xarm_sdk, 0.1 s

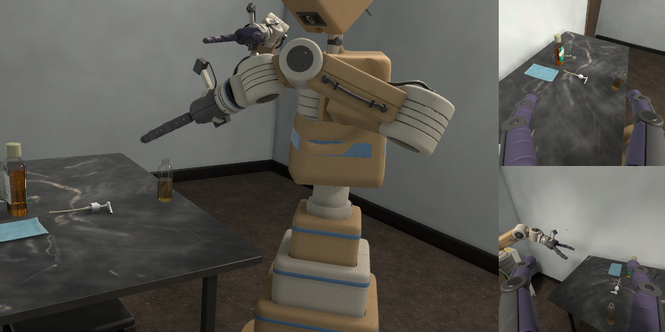R 297 36 424, 23 97 -7, 96 -24 -14, 126, tips 0 -74 146, 0 74 147. L 302 433 258, 77 -40 -50, -39 -91 13, 126, tips 0 75 146, 0 -74 147. Camera -30 1351 460, 19 -95 -27, -98 -21 6
right.set_servo_cartesian([296.8, 36.3, 424.1, -117.8, -81.1, 13.9])
right.set_gripper_position(850)
right.move_thumb(0.0, -74.4, 146.1)
right.move_index(0.0, 73.6, 146.7)
left.set_servo_cartesian([301.7, 432.8, 258.5, 165.7, -59.1, -11.0])
left.set_gripper_position(850)
left.move_thumb(0.0, 74.6, 146.0)
left.move_index(0.0, -74.1, 146.5)

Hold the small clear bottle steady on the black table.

right.set_servo_cartesian([297.0, 37.8, 422.9, -109.2, -77.9, 5.5])
left.set_servo_cartesian([301.7, 432.7, 258.4, 165.8, -59.1, -11.1])
